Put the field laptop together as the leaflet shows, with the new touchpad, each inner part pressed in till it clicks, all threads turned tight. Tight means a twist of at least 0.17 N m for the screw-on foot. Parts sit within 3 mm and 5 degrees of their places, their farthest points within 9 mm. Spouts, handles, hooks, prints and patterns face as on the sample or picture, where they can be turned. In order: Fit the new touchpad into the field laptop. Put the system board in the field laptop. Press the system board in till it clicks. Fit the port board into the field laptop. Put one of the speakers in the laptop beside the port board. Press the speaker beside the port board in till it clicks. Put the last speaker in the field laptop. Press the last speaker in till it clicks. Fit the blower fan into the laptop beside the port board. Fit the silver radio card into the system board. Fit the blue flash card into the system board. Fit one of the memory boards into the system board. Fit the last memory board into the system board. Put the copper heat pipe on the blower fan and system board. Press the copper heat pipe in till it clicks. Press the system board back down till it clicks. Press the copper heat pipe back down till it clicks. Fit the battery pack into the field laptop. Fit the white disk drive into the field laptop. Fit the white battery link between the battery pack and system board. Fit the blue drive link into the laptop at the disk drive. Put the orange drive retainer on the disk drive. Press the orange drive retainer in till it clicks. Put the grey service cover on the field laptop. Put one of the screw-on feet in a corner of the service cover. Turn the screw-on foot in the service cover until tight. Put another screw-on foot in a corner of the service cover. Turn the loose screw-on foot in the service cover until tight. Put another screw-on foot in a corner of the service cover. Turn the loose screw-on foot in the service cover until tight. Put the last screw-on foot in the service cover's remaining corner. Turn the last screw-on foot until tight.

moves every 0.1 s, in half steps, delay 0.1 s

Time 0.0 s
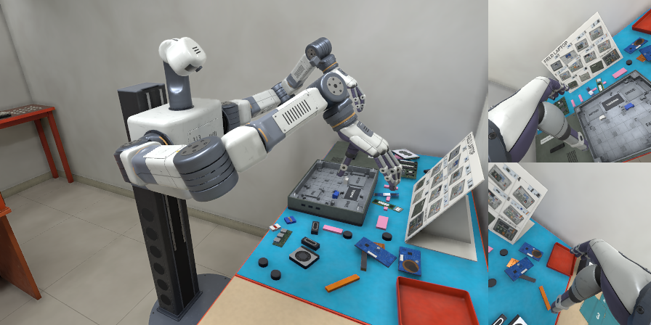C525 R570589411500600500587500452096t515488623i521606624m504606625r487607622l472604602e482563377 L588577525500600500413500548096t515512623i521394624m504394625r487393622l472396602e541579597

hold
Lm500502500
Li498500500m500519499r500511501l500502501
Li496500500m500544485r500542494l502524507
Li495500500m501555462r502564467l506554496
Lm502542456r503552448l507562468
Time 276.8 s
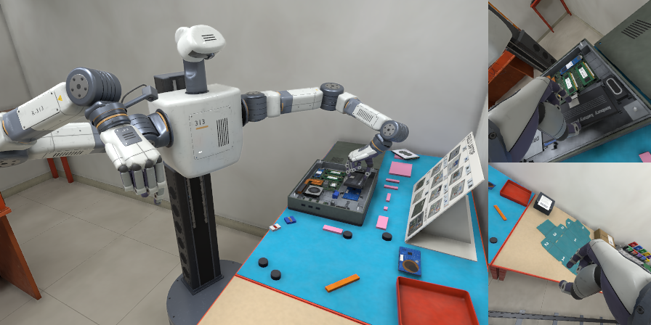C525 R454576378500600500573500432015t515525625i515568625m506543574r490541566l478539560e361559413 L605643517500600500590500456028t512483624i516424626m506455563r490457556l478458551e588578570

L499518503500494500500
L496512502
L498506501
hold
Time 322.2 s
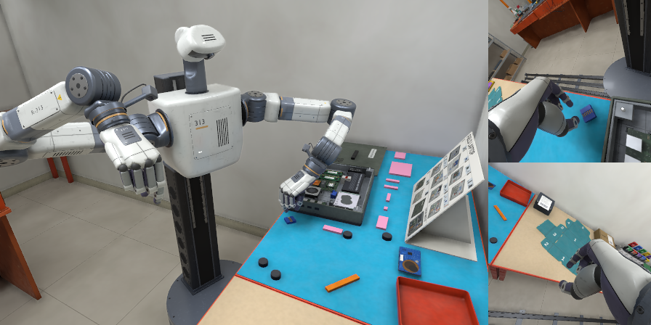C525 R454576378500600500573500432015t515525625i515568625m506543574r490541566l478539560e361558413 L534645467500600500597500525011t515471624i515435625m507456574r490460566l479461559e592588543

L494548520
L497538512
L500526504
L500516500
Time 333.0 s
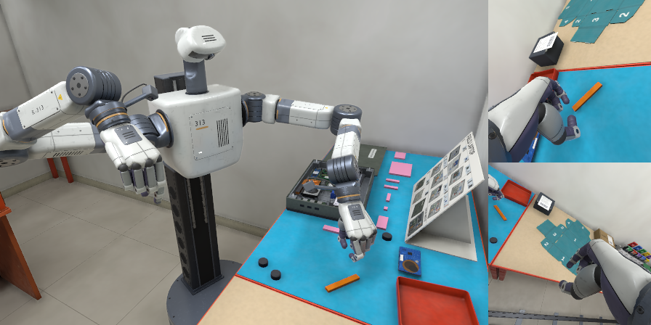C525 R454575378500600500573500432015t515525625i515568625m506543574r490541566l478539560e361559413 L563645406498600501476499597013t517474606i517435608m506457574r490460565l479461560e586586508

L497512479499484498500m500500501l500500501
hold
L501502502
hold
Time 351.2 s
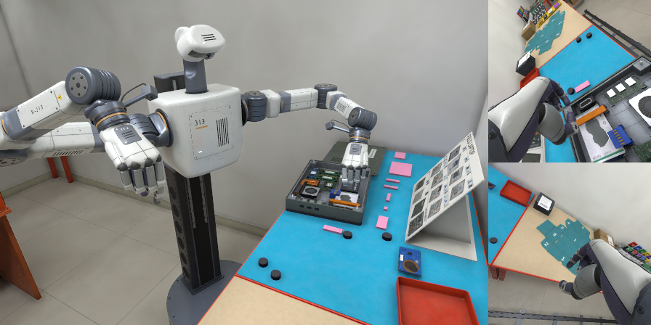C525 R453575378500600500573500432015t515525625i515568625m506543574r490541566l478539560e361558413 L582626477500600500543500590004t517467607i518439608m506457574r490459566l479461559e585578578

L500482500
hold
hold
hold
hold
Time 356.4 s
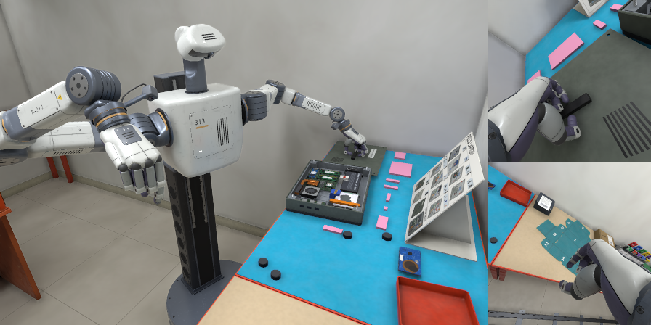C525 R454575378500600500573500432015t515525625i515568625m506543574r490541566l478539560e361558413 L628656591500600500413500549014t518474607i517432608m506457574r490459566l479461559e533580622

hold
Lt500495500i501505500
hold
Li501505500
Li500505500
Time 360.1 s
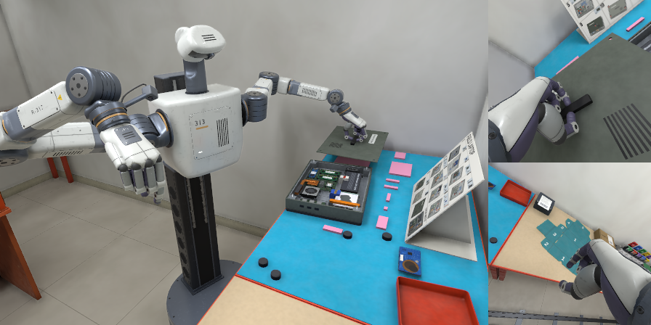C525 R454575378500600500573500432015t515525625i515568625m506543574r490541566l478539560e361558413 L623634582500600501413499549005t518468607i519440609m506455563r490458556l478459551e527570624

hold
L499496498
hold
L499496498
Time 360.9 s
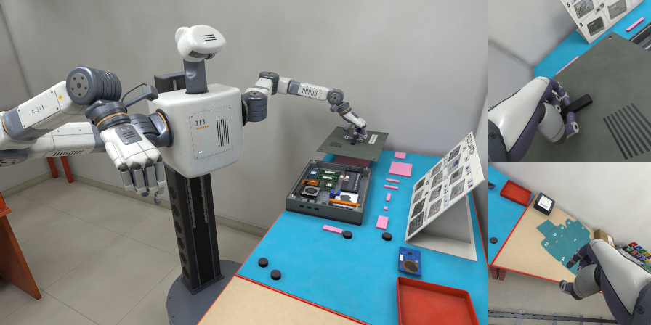C525 R454575378500600500573500432015t515525625i515568625m506543574r490541566l478539560e361558413 L623634582500600500413500549005t518468607i519440609m506455563r490458556l478459551e527570624

R500496500 L500494500
R500486500e501488497 L500484500e498486501
R499470498e499472498 L500468500e498470501
R497456499e500456500 L499450498e498452501
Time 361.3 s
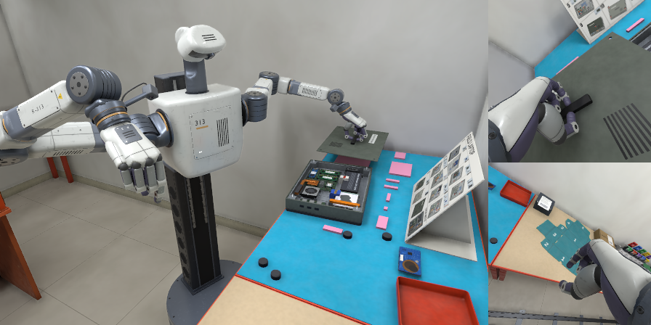C525 R454574378500600500573500432015t515525625i515568625m506543574r490541566l478539560e361556413 L623632582500600500413500549005t518468607i519440609m506455563r490458556l478459551e527568624

R497444499e502448499 L497440499e498448501
R498440501e502446499 L497436499e498448501
R500444500e502446499 L498440501e498448501
R500448500e500448500 L500446500e500448500
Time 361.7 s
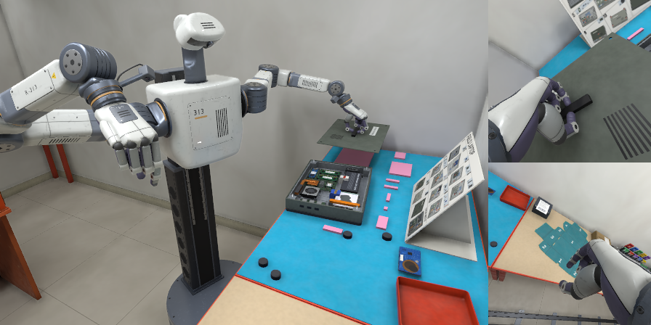C525 R454564378500600500573500432015t515525625i515568625m506543574r490541566l478539560e361548413 L623622582500600500413500549005t518468607i519440609m506455563r490458556l478459551e527560624

R500450500e500448500 L500446500e500448500
R498452501e498450501 L500448500e500448500
R498450501e498450501 L498448501e500448500
R497450499e500450500 L498448501e500448500
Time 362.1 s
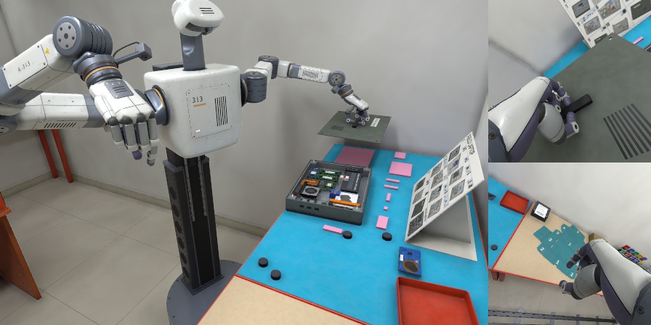C525 R454554378500600500573500432015t515525625i515568625m506543574r490541566l478539560e361538413 L623612582500600500413500549005t518468607i519440609m506455563r490458556l478459551e527551624

R499456498e498454501 L500454500e500450500
R499472498e496464502 L499468498e500460500
L499484498e498478501
hold
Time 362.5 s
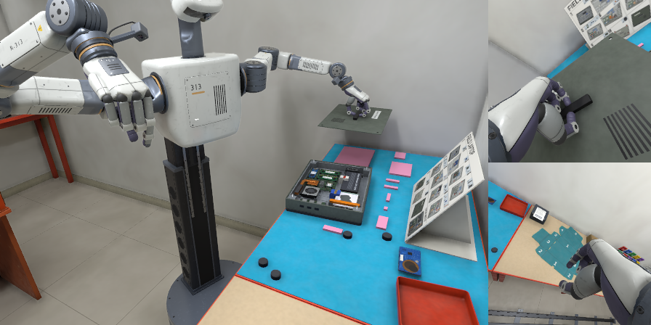C525 R454546378500600500573500432015t515525625i515568625m506543574r490541566l478539560e361529413 L623604582500600501413499549005t518468607i519440609m506455563r490458556l478459551e527540624

R498500501 Lt503484491r499499500l500499499
hold
hold
L497496497
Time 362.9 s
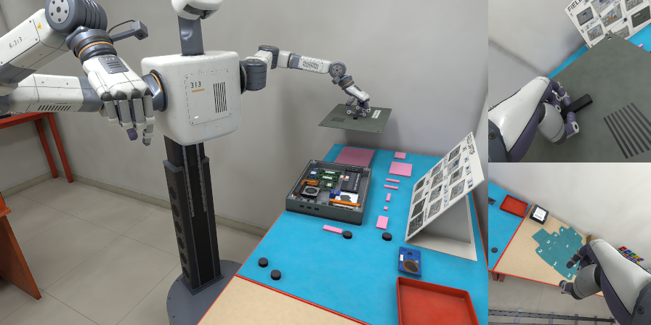C525 R454546378500600500573500432015t515525625i515568625m506543574r490541566l478539560e361529413 L623604582500600500413499549005t518468607i519440609m506455563r490457556l478458551e528541624

L484502488
R499500498 L465510476
L445526463500498500500
L429540452499496498500
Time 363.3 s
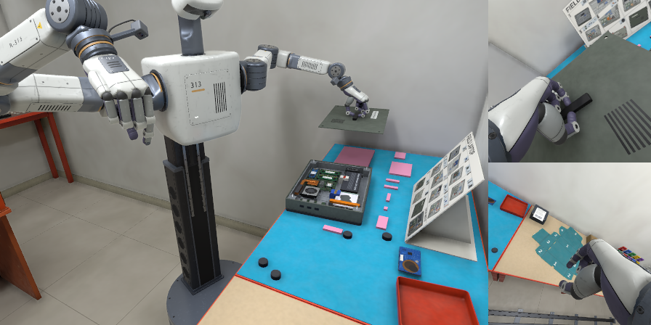C525 R454546378500600500573500432015t515525625i515568625m506543574r490541566l478539560e361529413 L620605580500600501413499549005t519468607i519440609m506455563r490457556l478458551e526540624

L421550445500496500500e473488503
L421554445500496500500e477506503
L424558446498496501500e478524505
L425560448498496501500e476544506
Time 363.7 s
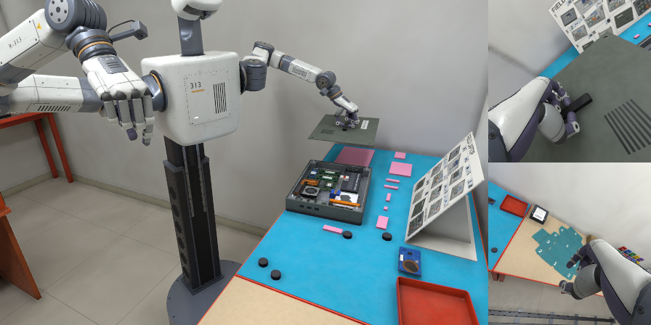C525 R454546378500600500573500432015t515525625i515568625m506543574r490541566l478539560e361529413 L607614570500600501412500547005t519468607i519440609m506455563r490457556l478458551e521538625

L427560449500496500500e479546507
L427562449500496500500e491536504
L428564451e504526500
Re502500499 L433566451500498500500e510532498
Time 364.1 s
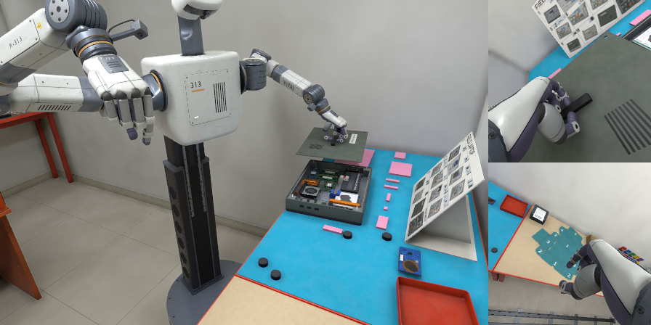C525 R454546378500600500573500432015t515525625i515568625m506543574r490541566l478539560e361529413 L593627560500600500410500545005t519468607i519440609m506455563r490457556l478458551e517546626

L446556460500498500500e512532497
L462542473500498500500e512524497
L479524487e510510498
hold
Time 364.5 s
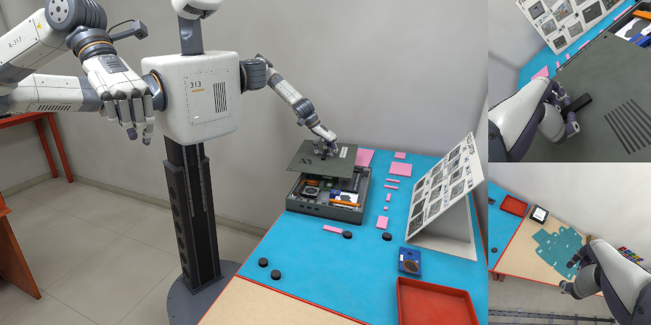C525 R454546378500600500573500432015t515525625i515568625m506543574r490541566l478539560e361529413 L582638553500600500410500543005t519468607i519440609m506455563r490457556l478458551e519552625

hold
hold
hold
hold
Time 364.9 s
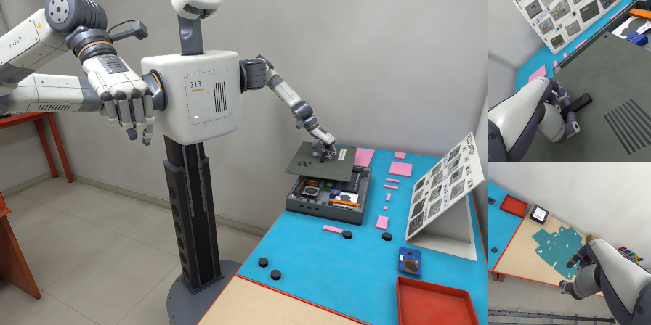C525 R454546378500600500573500432015t515525625i515568625m506543574r490541566l478539560e361529413 L581639552500600500410500543005t519468607i519440609m506455563r490457556l478458551e520553625

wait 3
L500498489e514498498
L500498474e537494495
L499498452500502500500e562496488
L500498439e570506485
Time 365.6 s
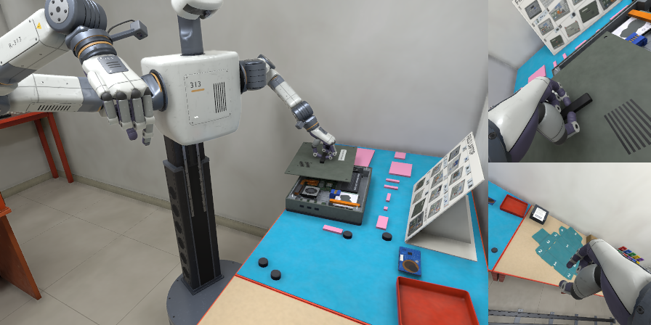C525 R454546378500600500573500432015t515525625i515568625m506543574r490541566l478539560e361529413 L581640550500600500410500543005t519468607i519440609m506455563r490457556l478458551e522552625

L499500433500502500500
L498498431500502500500
L499498433
L498498431500502500500e592508460
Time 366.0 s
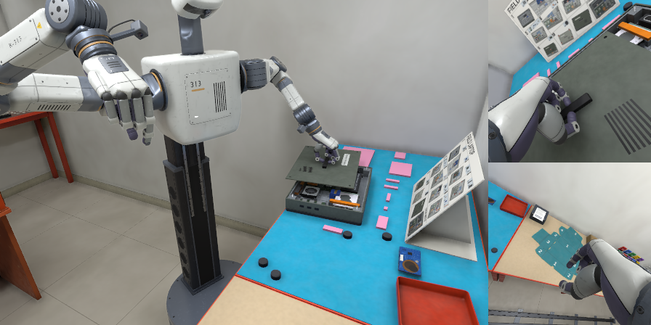C525 R454546378500600500573500432015t515525625i515568625m506543574r490541566l478539560e361529413 L581640536500600500410500544005t519468607i519440609m506455563r490457556l478458551e539557620

L499500433500502500500e608488446
L498500431e617474433
L499498433500502500500e611470425
L499500433e607472416
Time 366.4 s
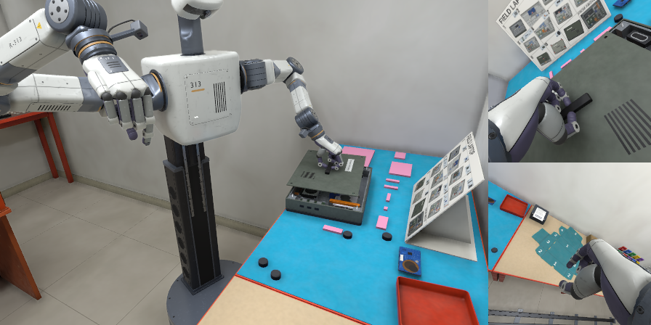C525 R454546378500600500573500432015t515525625i515568625m506543574r490541566l478539560e361529413 L581640523500600500411500545005t519468607i519440609m506455563r490457556l478458551e560554608

L498502440500502500500e588480418
L497506449500502500500e569486428
L498508470e541492454
L500508489e520496476
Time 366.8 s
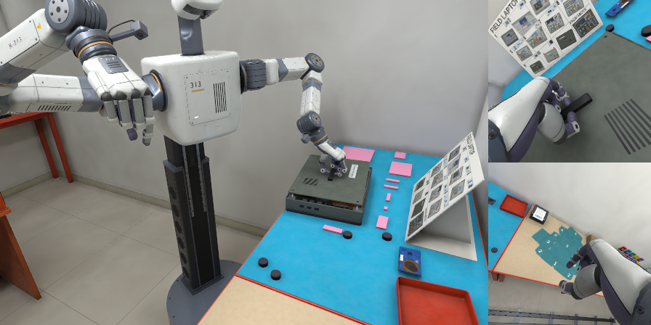C525 R454546378500600500573500432015t515525625i515568625m506543574r490541566l478539560e361529413 L581641513500600500411500546005t519468607i519440609m506455563r490457556l478458551e573551596

hold
hold
hold
hold
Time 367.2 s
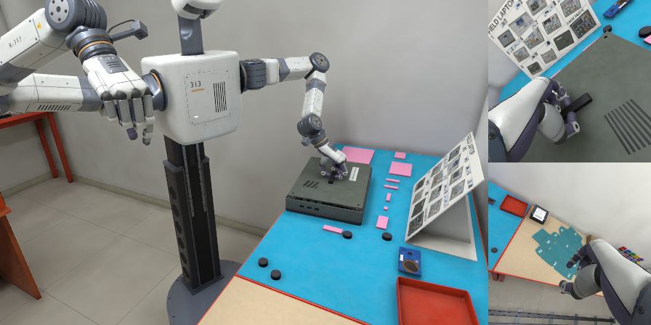C525 R454546378500600500573500432015t515525625i515568625m506543574r490541566l478539560e361529413 L580642512500600500412500547005t519468607i519440609m506455563r490457556l478458551e576551593

L499500498497502499500
L499502498
L499506498
L499508498
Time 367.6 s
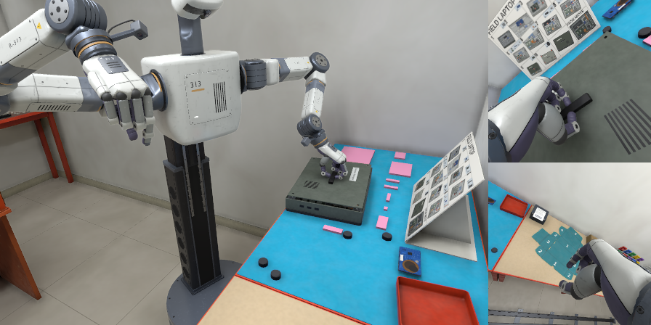C525 R454546378500600500573500432015t515525625i515568625m506543574r490541566l478539560e361529413 L581643512501600499412501547005t519468607i519440609m506455563r490457556l478458551e576551592

L499512498
L498512501
L498510501
L498508501
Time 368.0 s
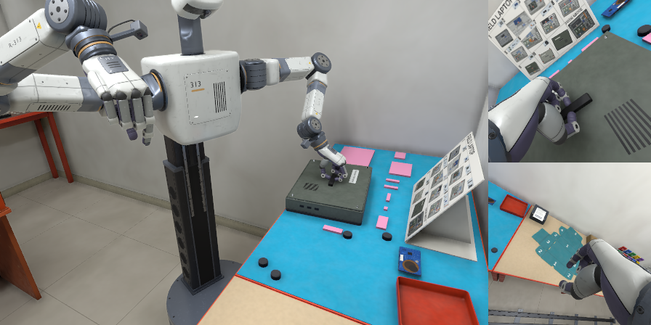C525 R454546378500600500573500432015t515525625i515568625m506543574r490541566l478539560e361529413 L581645511501600499412501548005t519468607i519440609m506455563r490457556l478458551e577551590

hold
hold
hold
hold
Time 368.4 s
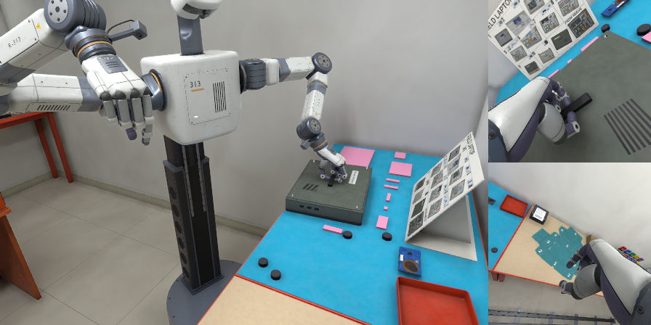C525 R453546378500600500573500432015t515525625i515568625m506543574r490541566l478539560e361529413 L580646511501600498412502547005t519468607i519440609m506455563r490457556l478458551e578551590

L501504502
hold
L500504500
hold
L504504498
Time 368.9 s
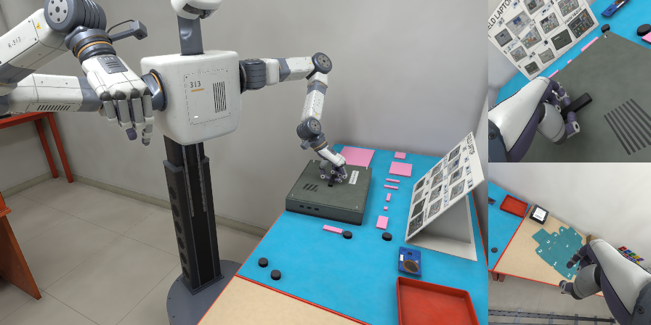C525 R453546378500600500573500432015t515525625i515568625m506543574r490541566l478539560e361529413 L580646511501600498412502547005t519468607i519440609m506455563r490457556l478458551e578551590

L503504503
L502504505
L501504506
L496502502
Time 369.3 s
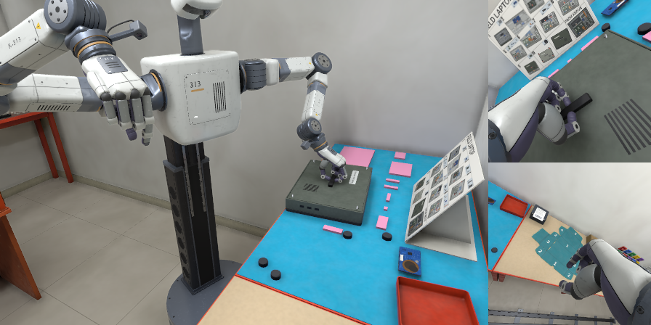C525 R454546378500600500573500432015t515525625i515568625m506543574r490541566l478539560e361529413 L581646511501600499412501547005t519468607i519440609m506455563r490457556l478458551e577551590

L496502500
L499502498
hold
hold
